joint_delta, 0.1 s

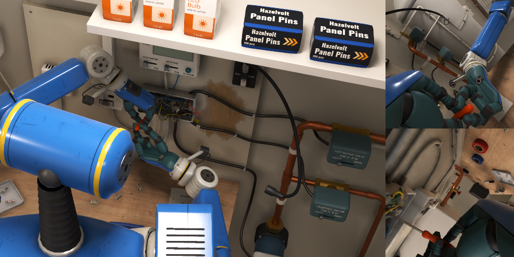R joints 16 19 -11 84 133 -57 93, 597 -80 293, 29 46 84, 15 84 -52, 0, tips 12 39 123, 16 60 127, 7 44 64. L joints 74 27 -51 72 95 -69 -51, 615 -81 302, 17 -7 -98, 17 99 -5, 0, tips 15 -38 124, 24 -56 126, 7 -44 65. Torso joints 753. Camera -590 -215 1515, 70 0 -71, 6 -100 6

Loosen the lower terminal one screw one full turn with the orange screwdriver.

R500501501500501499501504t501495500i500503499m500500501 L500499500497501498496500t505485494i496521490m500499499
